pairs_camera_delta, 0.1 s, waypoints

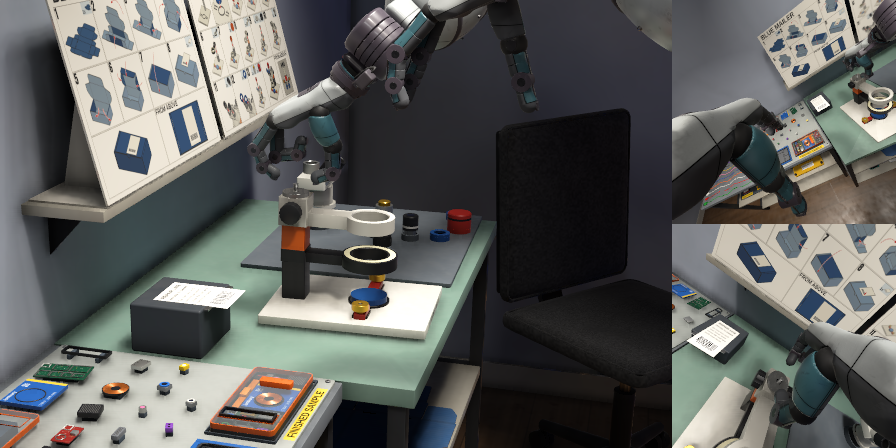R -64 -68 1755, -6 95 30, -97 -12 19, 30, tips 24 23 135, 25 92 136, 9 56 85. L 148 -148 1282, -1 95 30, 98 8 -21, 119, tips 22 14 152, 30 -130 154, 6 -130 154. Base. Camera 662, 1 -96 -30

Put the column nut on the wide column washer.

R: position x=+0 y=-3 z=-1 rotation rx=+0.1 ry=+0.0 rz=-0.4 grip=+3 thumb thumb_x=-1 thumb_y=-3 thumb_z=+2 index index_x=-1 index_y=+3 index_z=+2 middle middle_x=+0 middle_y=-1 middle_z=+7 | L: position x=+0 y=+0 z=+0 rotation rx=-0.1 ry=-0.1 rz=-0.1 | base forward=+0 left=+0 turn_left=+0.0
